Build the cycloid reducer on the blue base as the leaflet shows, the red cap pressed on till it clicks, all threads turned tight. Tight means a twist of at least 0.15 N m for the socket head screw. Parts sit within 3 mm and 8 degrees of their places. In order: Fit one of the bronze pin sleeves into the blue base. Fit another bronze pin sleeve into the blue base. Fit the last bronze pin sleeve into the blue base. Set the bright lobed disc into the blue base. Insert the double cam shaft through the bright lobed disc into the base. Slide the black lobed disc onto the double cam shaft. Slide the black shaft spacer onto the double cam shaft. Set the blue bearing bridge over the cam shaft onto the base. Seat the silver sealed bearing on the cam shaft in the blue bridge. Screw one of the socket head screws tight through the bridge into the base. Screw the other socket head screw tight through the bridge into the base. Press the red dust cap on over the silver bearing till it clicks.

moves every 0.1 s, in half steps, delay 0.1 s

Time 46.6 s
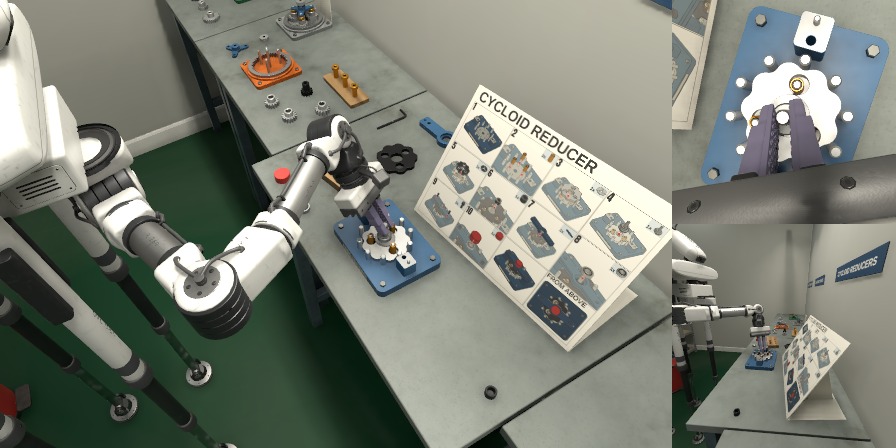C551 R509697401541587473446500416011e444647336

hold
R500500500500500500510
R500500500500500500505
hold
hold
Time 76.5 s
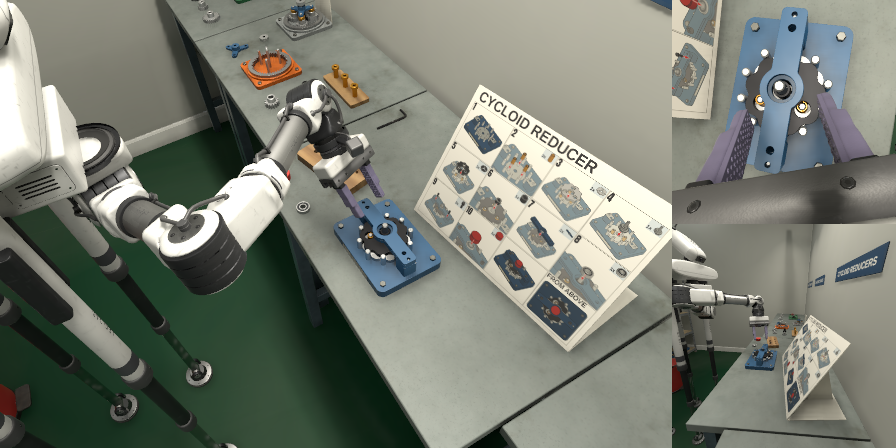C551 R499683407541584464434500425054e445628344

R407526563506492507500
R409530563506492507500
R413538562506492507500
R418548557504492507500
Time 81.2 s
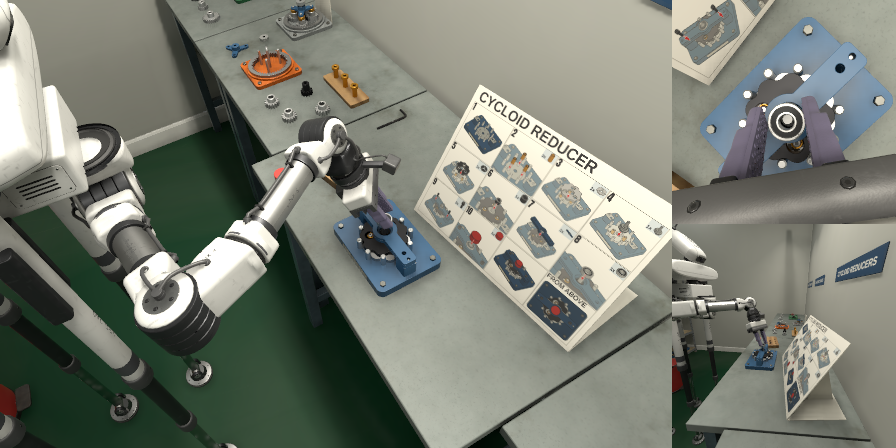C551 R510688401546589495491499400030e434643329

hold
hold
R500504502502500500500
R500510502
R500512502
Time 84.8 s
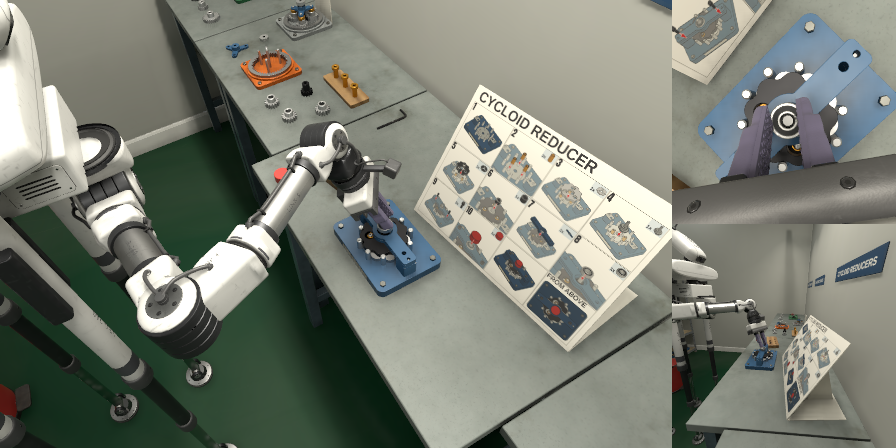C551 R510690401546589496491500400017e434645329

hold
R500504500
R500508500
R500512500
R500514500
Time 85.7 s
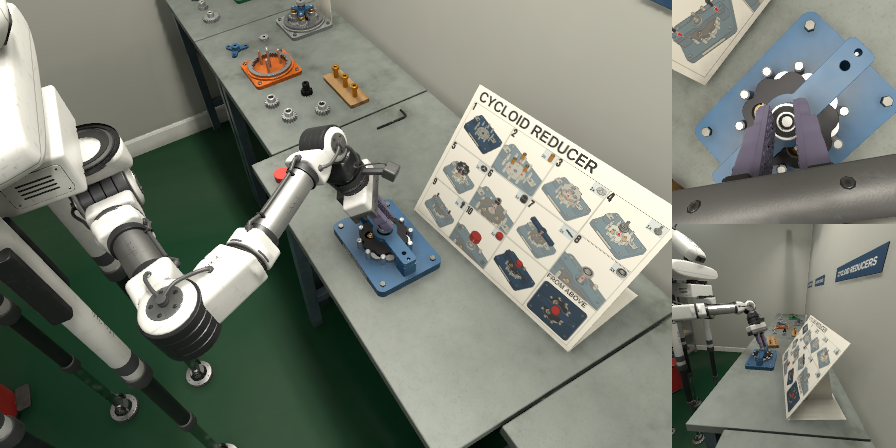C551 R510692401546588496491500400018e434646328

R500528500500500502509
R500530500
R502532500
R502536500
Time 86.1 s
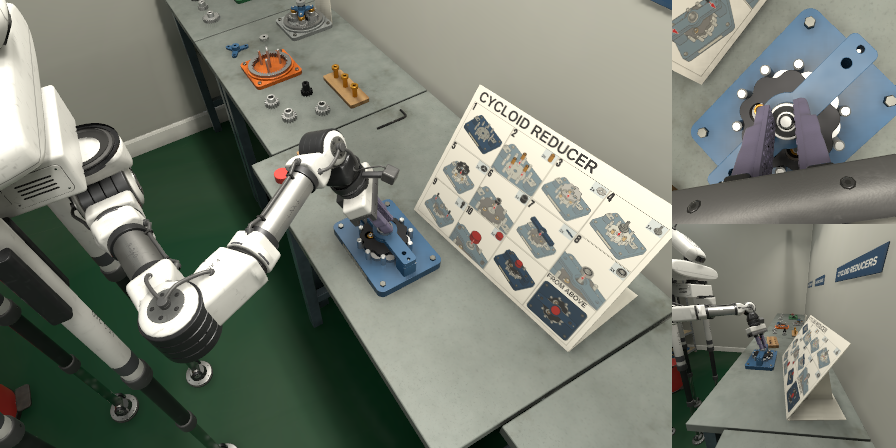C551 R510694401547588496491500400017e434647328

R502534500
hold
hold
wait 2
R500518500
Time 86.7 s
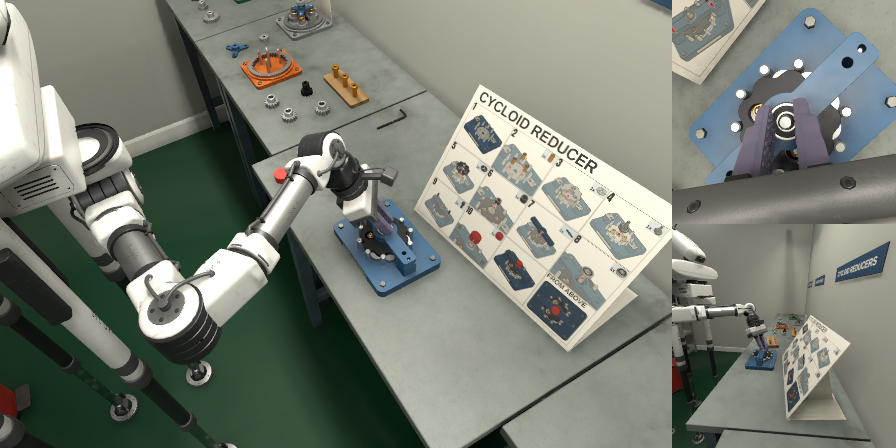C551 R510695401548588496491500400017e434648328

R500504500499500506510
R502502500
R502498500
R498484500e498482500
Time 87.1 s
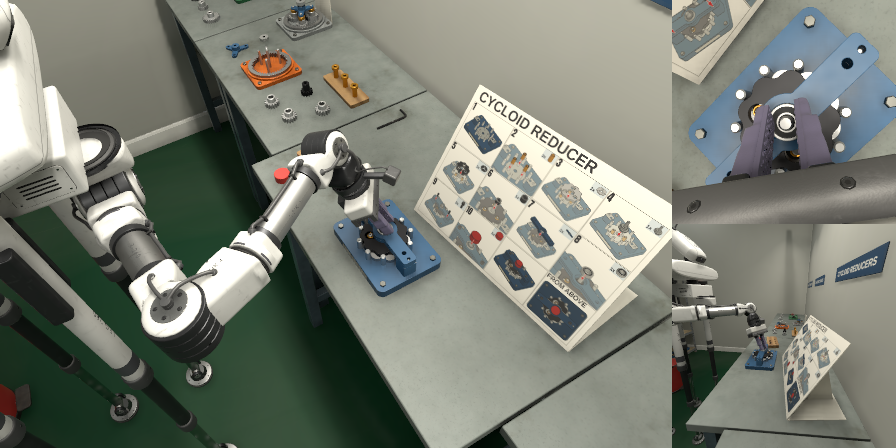C551 R510694401546589495491500400026e434647328

R497466507500500502500
R484458532502498510492
R470462562502496518500
R457478587501494524500
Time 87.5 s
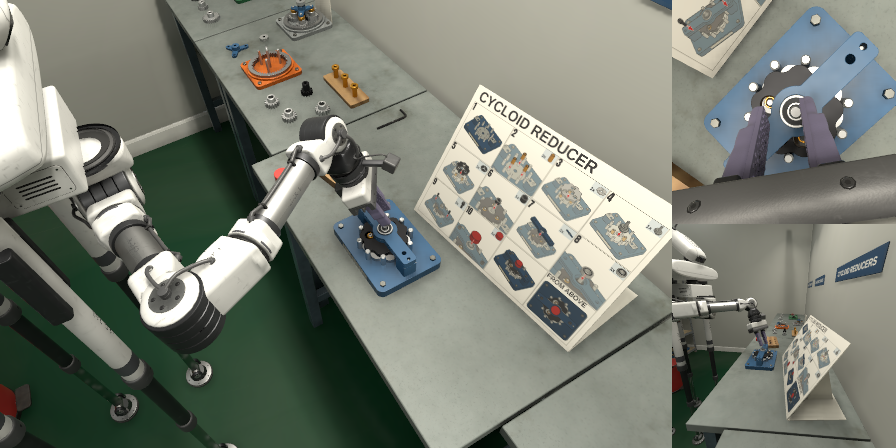C551 R508688405542591497492500400027e435643330

R452492598501494524510e562482560
R451502603502494526506e563486566
R451508603502496526500e563490572
R451516603502494526500e558498571
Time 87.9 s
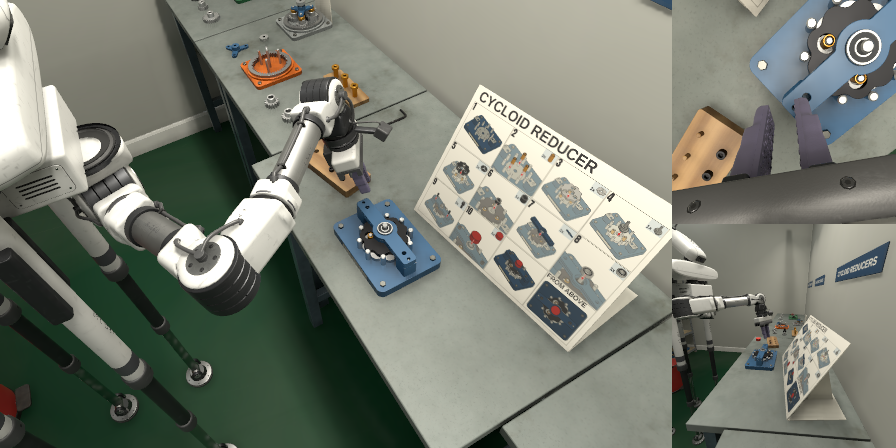C551 R498686425525597499496500400019e447639341

R452524598502494526500
R456538589502494526500
R461550576501496524500
R474552551500496518500
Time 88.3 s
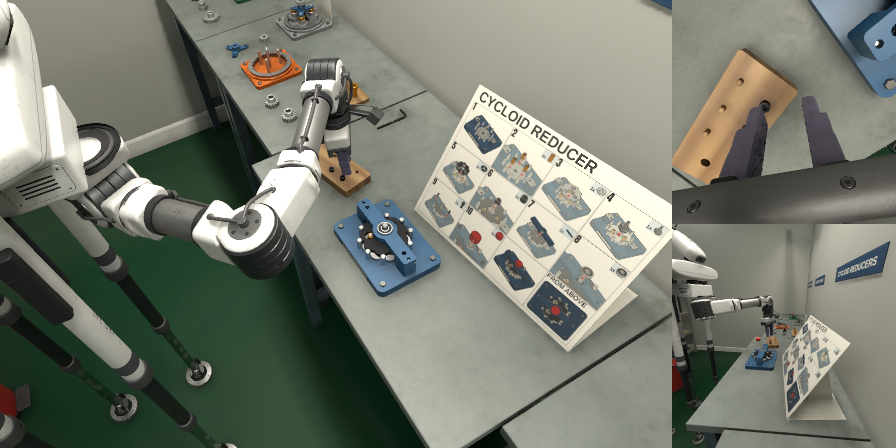C551 R489692444507600500500500400031e459641356

R489542525501496512500e515524523
R497524507e503508503
hold
R500502500
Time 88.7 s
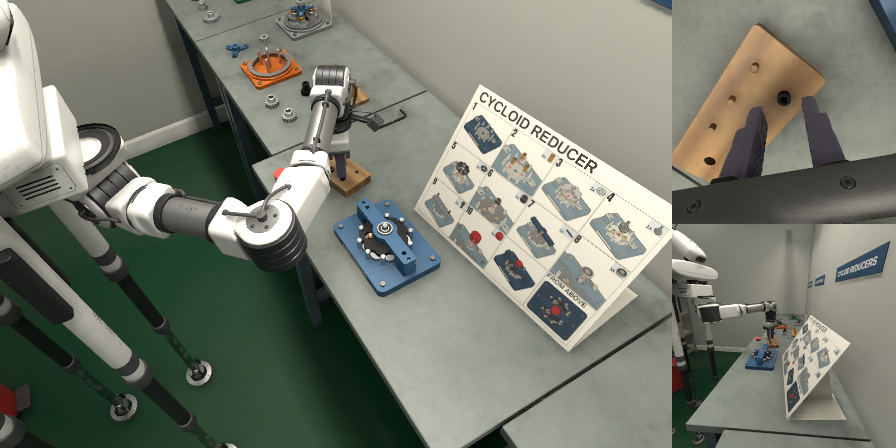C551 R487699449500600500502500400031e463646363

R500500500
R500504500
R500516500
R500530500
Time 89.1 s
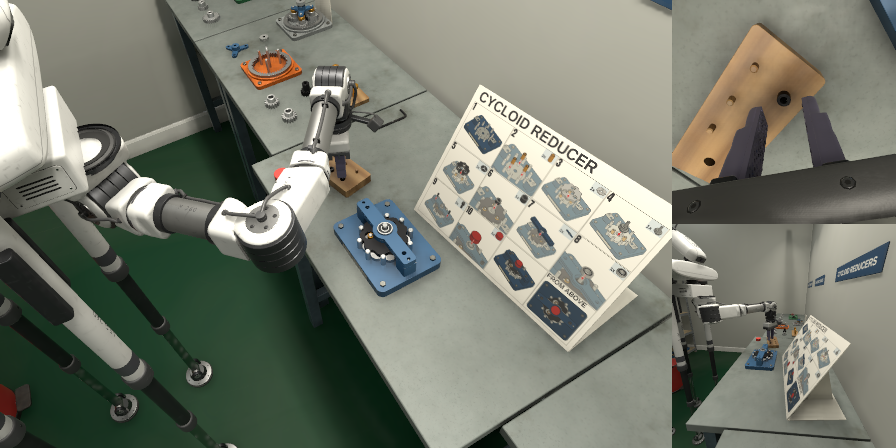C551 R487700449500600500502500400031e463646362

R500536500
R500530500
R500516500498502500500
hold
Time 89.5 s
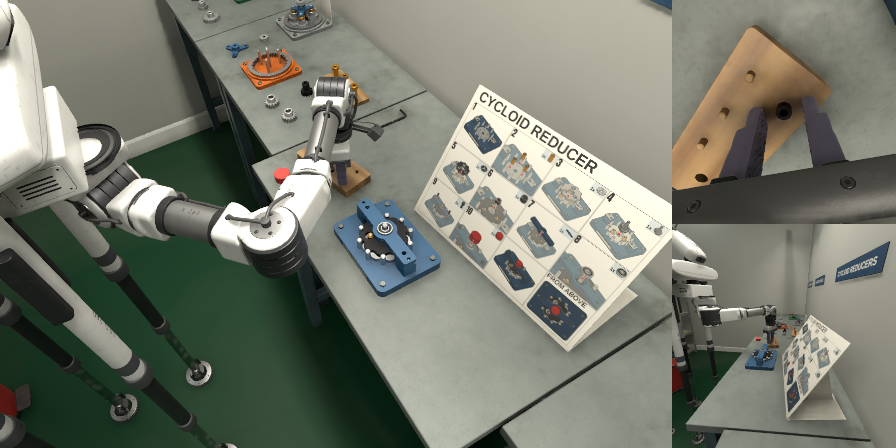C551 R486706449500600500502500400031e463649362

R500500500500500500500
R500500498500500500469
hold
R500500500
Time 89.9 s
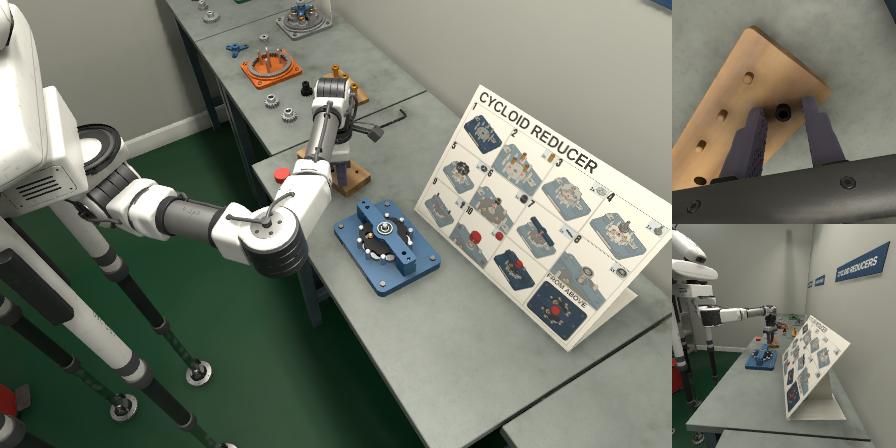C551 R486706449500600500501500400031e463650362

hold
hold
hold
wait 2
R500488500
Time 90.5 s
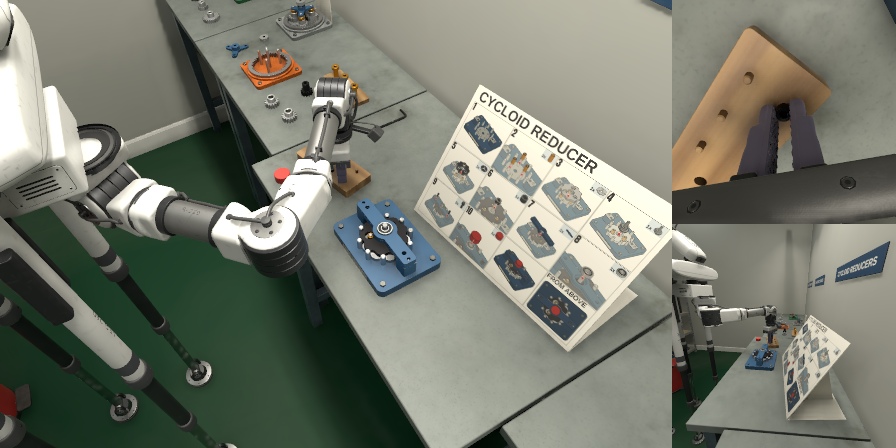C551 R486706449500600499501499400012e463650363

R500474500
R500464500
R500460500e498476500
R503446493e495470497
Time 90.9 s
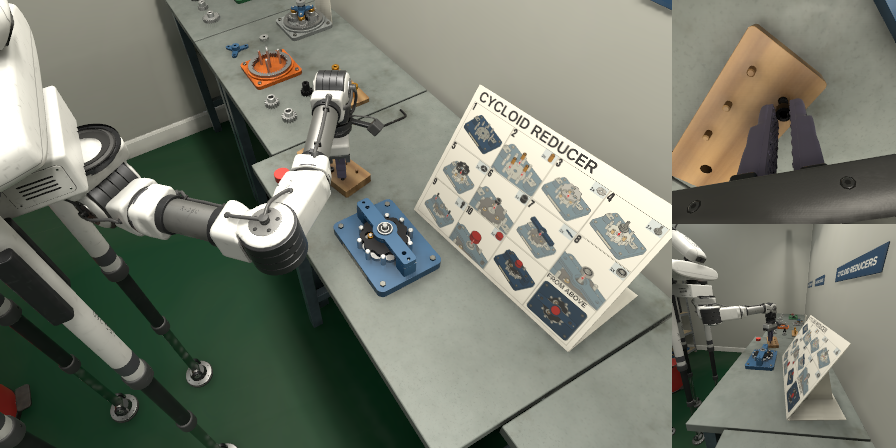C551 R486701449500600500501500400012e463648363

R508434482e490462490
R521430457
R532438432
R540456412e466488446
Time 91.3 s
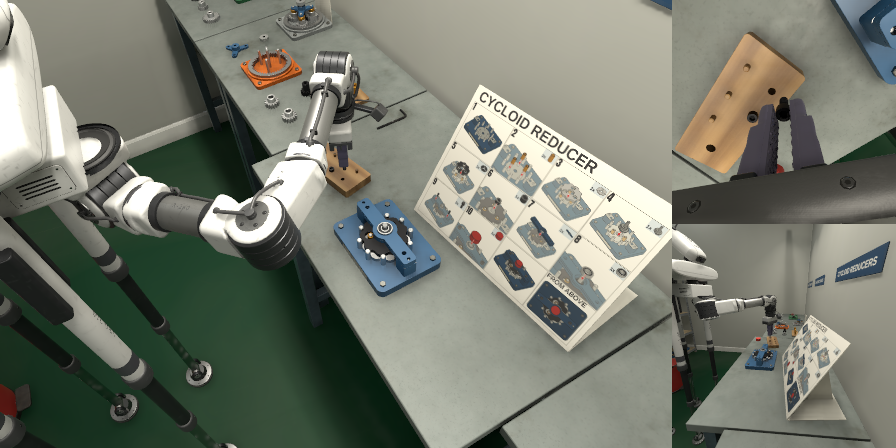C551 R489688443500600499501499400012e461641360

R545474404e463496443
R546488400e464502446
R548496400e465508450
R547500398e466510454
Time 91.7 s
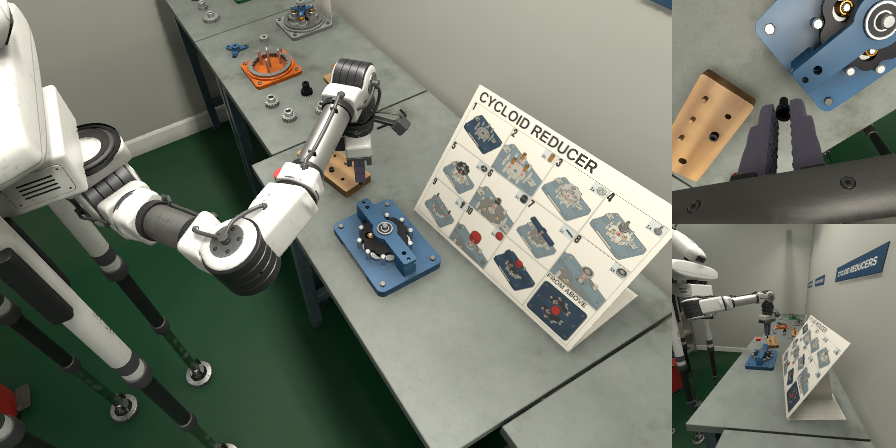C551 R498683424500600500501500400012e454640349

R547500398e466508458
R547502398e470504466
R546506400e470508467
R545512404e478512476
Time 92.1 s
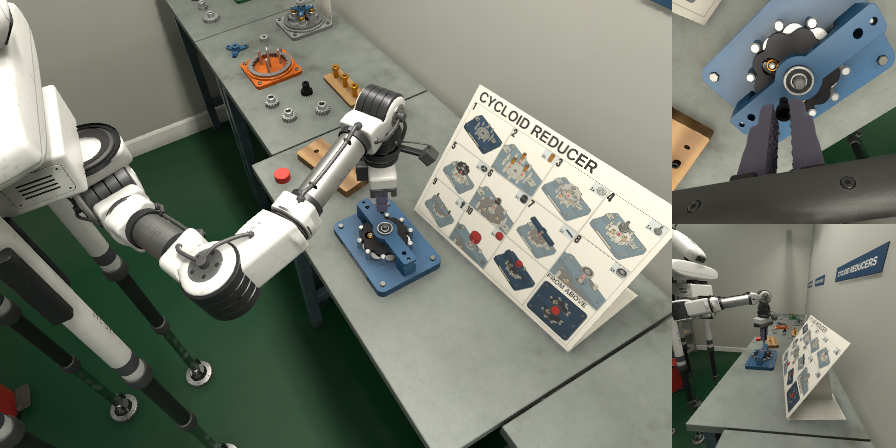C551 R508683403499600500501500400012e447642341

R542516411e481512479
R531522434
R518524461
R509518484
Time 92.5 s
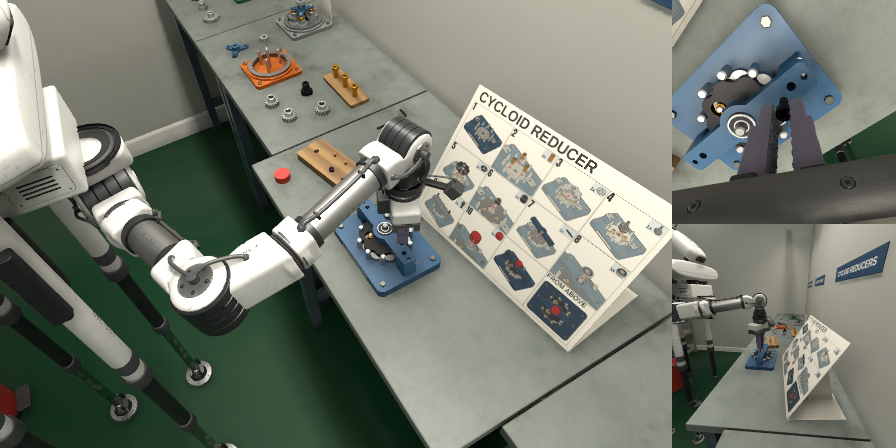C551 R515687387499600500501500400012e444644336

hold
hold
hold
hold
R498502500
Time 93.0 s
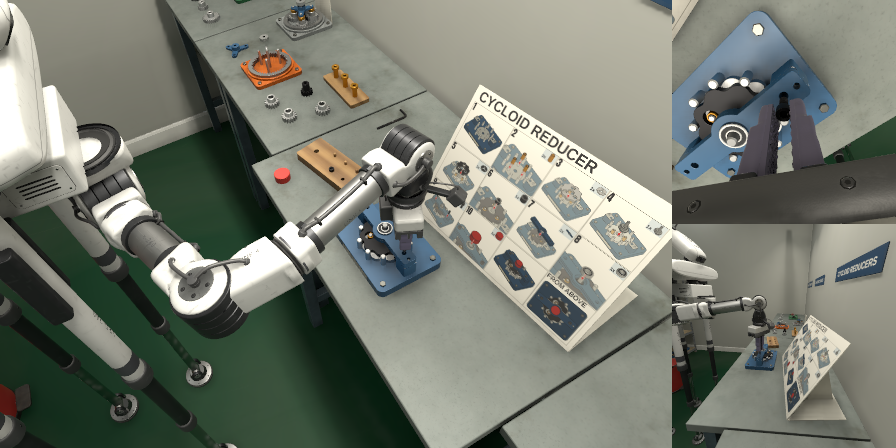C551 R516688386500600500501500400012e443646336

R498506500
R498510500502498500500
R500512500
R500512500
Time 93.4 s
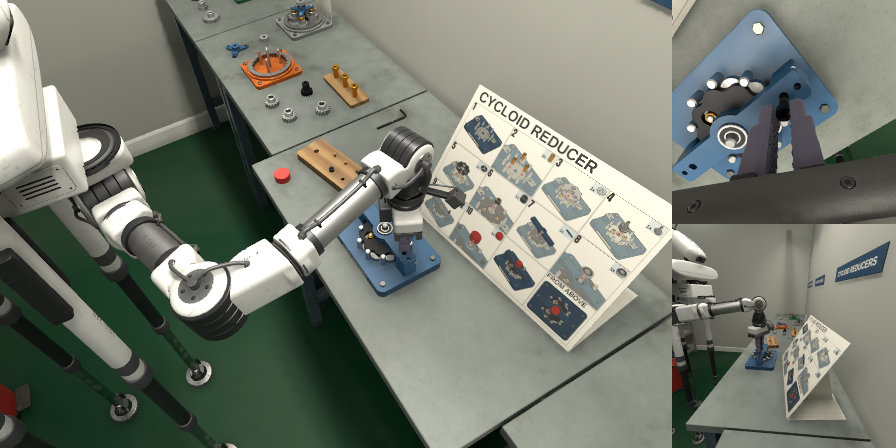C551 R515690386500600500502500400012e443646336

R500512500
R500512500
R500512500
R500512500
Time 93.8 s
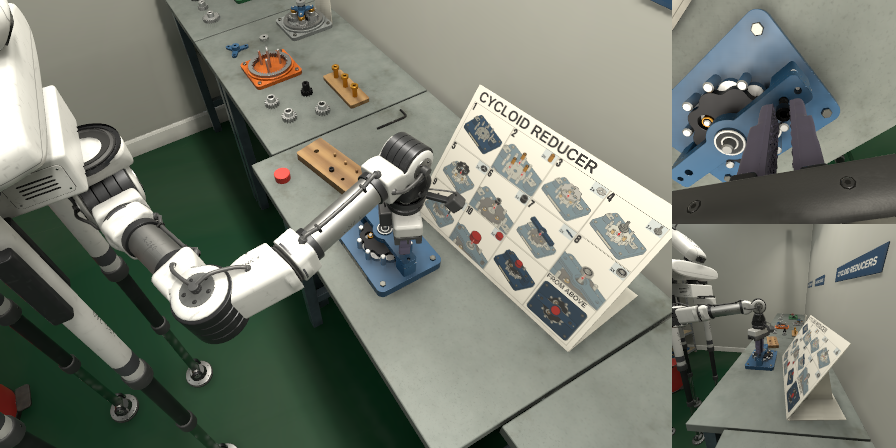C551 R515692386500600500502500400012e443648335

R500512500
R500512500
R500508500
R500504500
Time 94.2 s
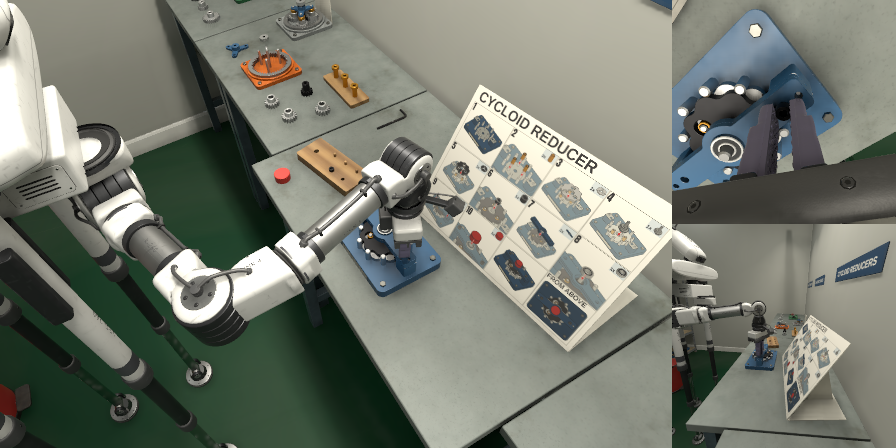C551 R516694386500600500502500400012e443650335

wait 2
R500504500500544500500e498492498
R500504502500586500500
R500504502500610500500e500488502
R500504500500612502500
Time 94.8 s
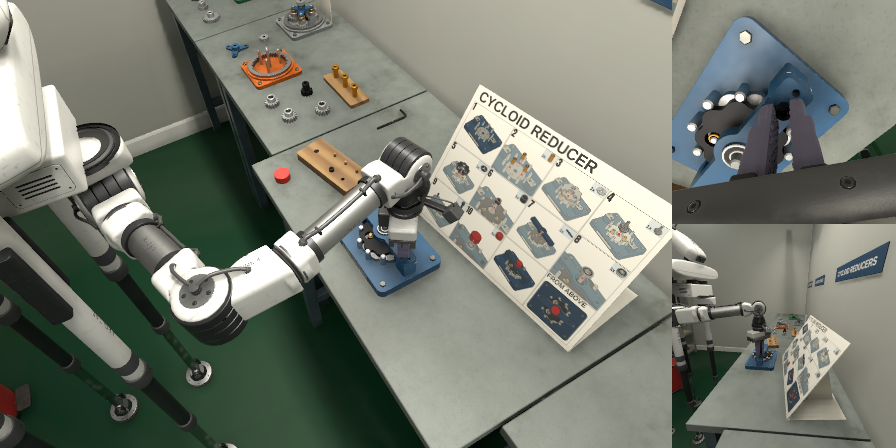C551 R516694386500600500474500403012e443649335

R502504500500612502500
R502504500500612502500e500494500
R502504500500614500500
R500504500500614500500e498490498
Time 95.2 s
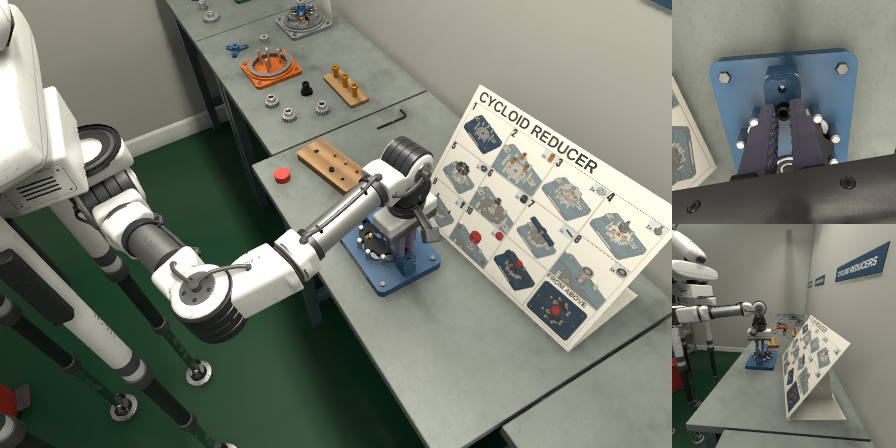C551 R516695386500600500414500449012e443648335

R500504498498612500500
R500504498498610500500e498490500
R500504498500612502500e498490500
R500504498500612502500
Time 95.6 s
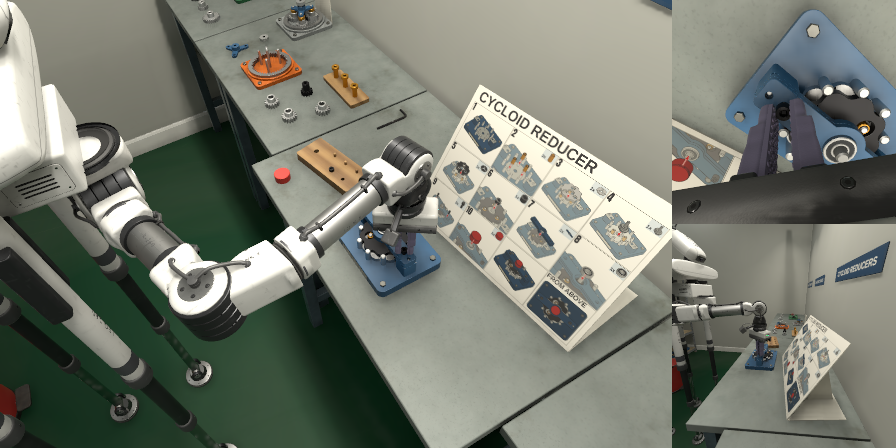C551 R516695386500600499403500525012e443646335

R500504498500612502500e498488500
R500504498500612500500
R498504498500612500500e498488500
R498504498500612502500
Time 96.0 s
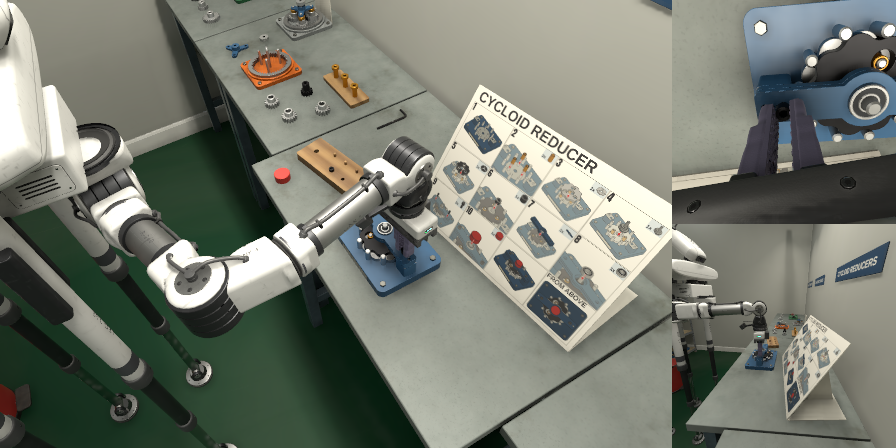C551 R516695386500600500441500580012e442643335

R498504498500612502500e498488500
R498504498500612502500
R498504498498612502500e498484502
R498504498500612502500
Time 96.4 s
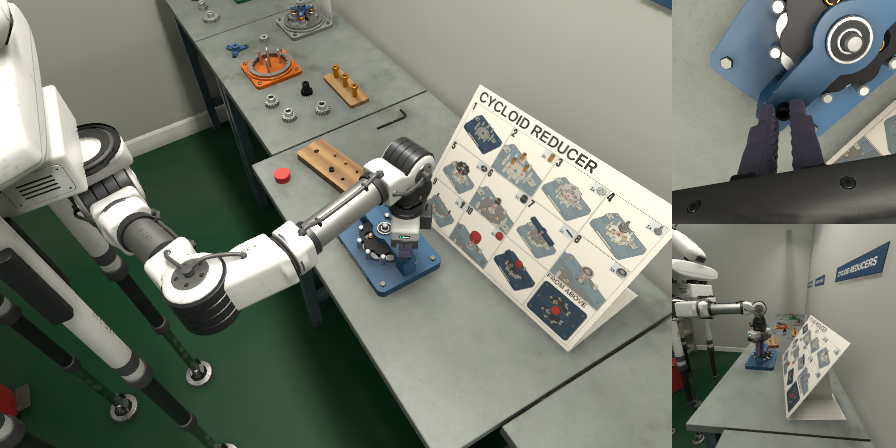C551 R516695386500600500524500597012e442641336

R498504500500610502500e496484501
R498504500500610500500
R498504500500612500500e497478503
R498504500500612502500
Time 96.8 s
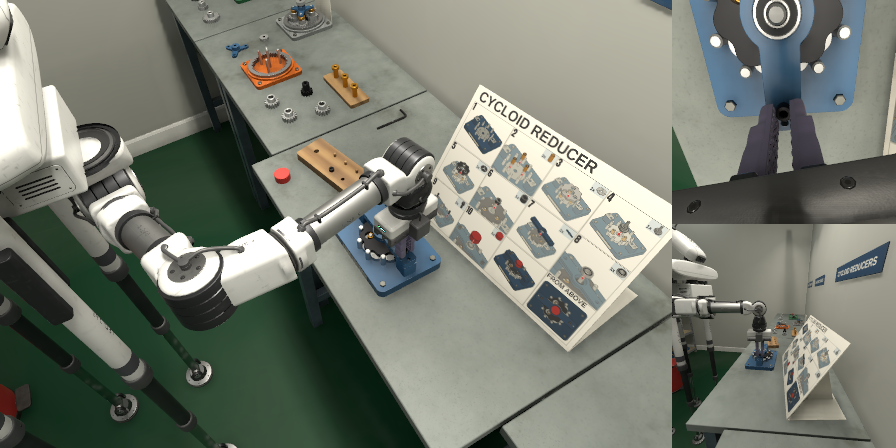C551 R516695386500600500580500560012e441638336

R498504500500612502500
R498504500500604502510e499482504
R498504502500568500507
R498504502500528500500
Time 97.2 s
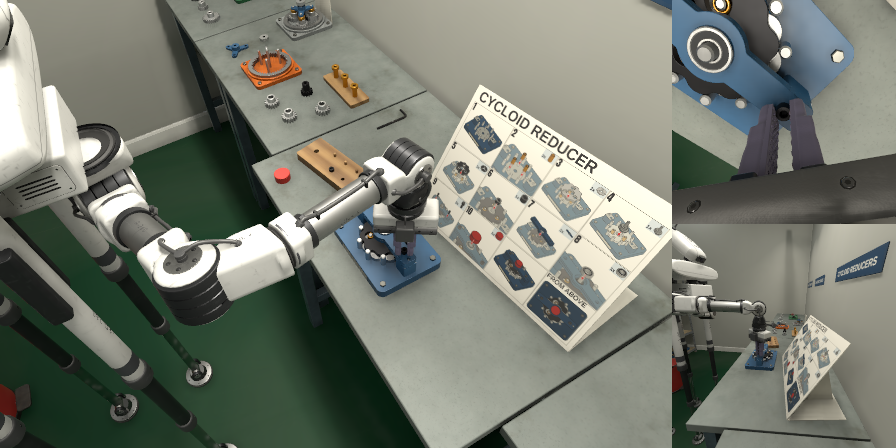C551 R516695386500600500599500487012e441635336

hold
R500500500500492500500
R500498500500456500500
R500498500500414500500
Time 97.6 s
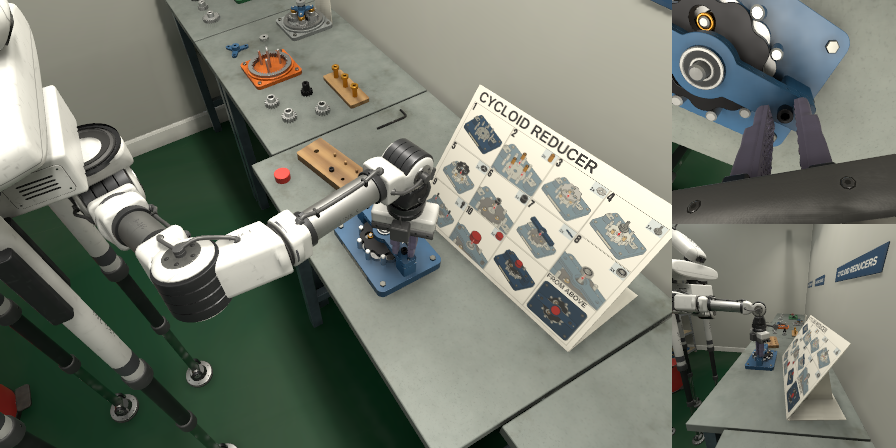C551 R516695386500600500595500468019e441634337

R502500498500390500500e503518497
R502500498500386500500
R500500500500384500500e504514499
R500500500500384500500
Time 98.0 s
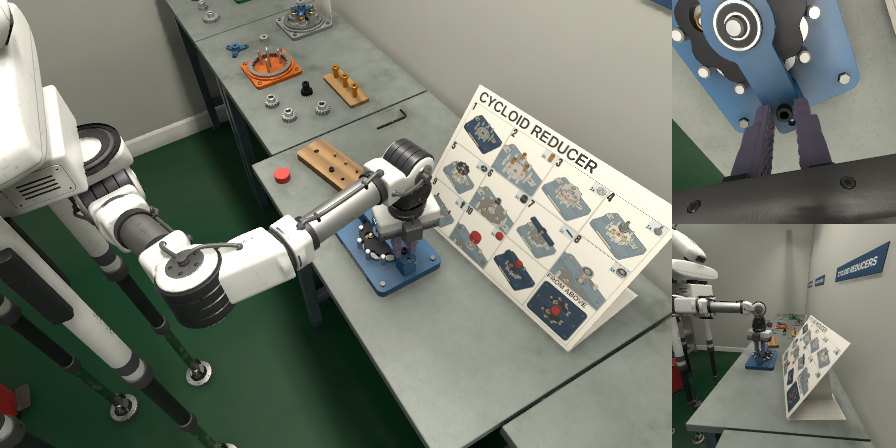C551 R516695386499600500594500534019e441637336

R502500500500384500500e504512501
R500500500500386500500
R500498502500386500500e504512501
R500498502500384500500
